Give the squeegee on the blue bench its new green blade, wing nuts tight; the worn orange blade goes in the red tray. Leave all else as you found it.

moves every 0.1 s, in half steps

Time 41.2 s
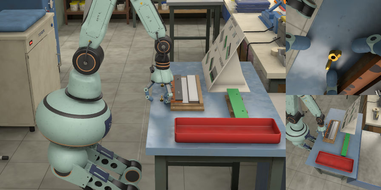C523 R516688678496600497600504497064t500456637i533518634m465517636e473552683

Rt500502498i513508506m492512504
Rt500506497i512508506m494511503
Rt500507501i511508507m495511504
Rt500506502i510507506m496511503
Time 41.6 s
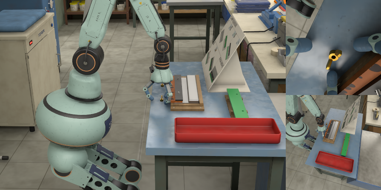C523 R516688678497600497600503496064t500460635i535519636m464518637e472552683

Ri509507506m498510503
R506510499t500502501i508507506m499510503
R506504499m500510503
R506486499i507506506m501509502
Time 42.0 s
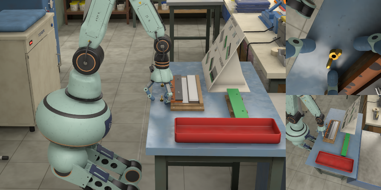C523 R516687678497600498600503496062t500464637i535520638m464520639e471552683

R511464504i506505505m502508501
R526444519i501502502m503507500
R545436539500500500500i497501499m503503499
R564446561502502499500i493496497m503501499
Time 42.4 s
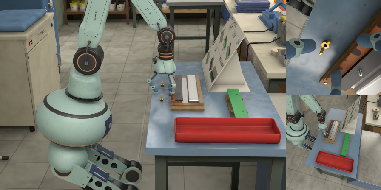C523 R521677682497600497600503496067t500464637i539523642m467526640e465550684

R574462574504502498500t500499501i493495496m502494498
R572480570504502498500i494495496m501493498
R562492562504502498500m501494498
R537514538
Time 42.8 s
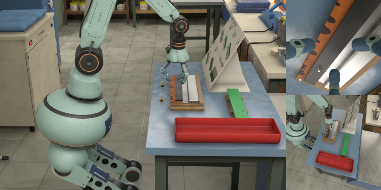C523 R536671696497600499600503495058t500463638i532518638m468520637e473552686

R513528514
R503522501501500497500t500501499m500499500
hold
hold
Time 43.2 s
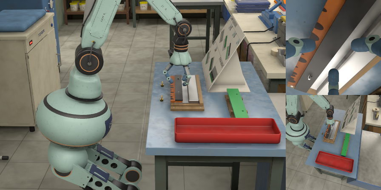C523 R538675698498600499600502495057t500464637i532518638m469518637e476553687

hold
R502510499
R502520499
R502526499502502499500
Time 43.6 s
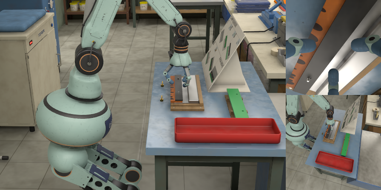C523 R538677698498600500600502495056t500464637i532518638m469518637e478554687

R504524498
hold
R502504499
hold
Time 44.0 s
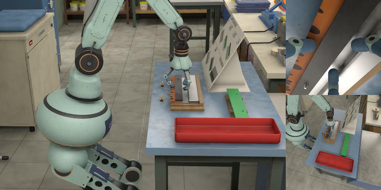C523 R539680698499600500600501494056t500464637i532518638m469518637e480555688

hold
R500504500t500502498i495497495m506497495
R500506500t500508498i498499500m502499500
R500506500t500503500i496498499m504497499
R500506500t500504499i494497498m506496498
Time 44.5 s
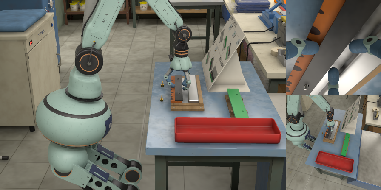C523 R538681698499600500600501494048t500469635i528516636m472516636e480555688

R500506500500500500500t500501500i496498498m504497498
Rt500501500i497498498m503499498
Rt500504497i496497496m504497496
R502504499
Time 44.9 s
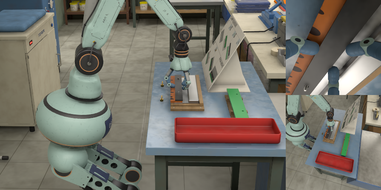C523 R538682698498600500600502494040t500470633i523514632m477514632e481556688

Rt500505497
Ri497498498m503498498
Rt500505498m503497499
Rt500506497i497497498m504497498
Rt500506498
R500492500
